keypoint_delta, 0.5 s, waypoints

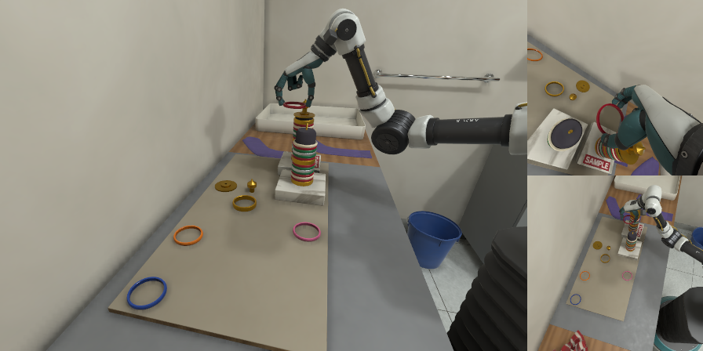R 95 159 798, 0 100 0, -96 0 28, 64, tips 16 8 124, 24 87 125, 6 87 125, -10 41 60, -22 41 54. Base. Camera 438, 1 45 89, 100 -2 0

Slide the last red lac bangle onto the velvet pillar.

R529520439489501522512500473t500505500i500497500m500497500l500500500 B500500500
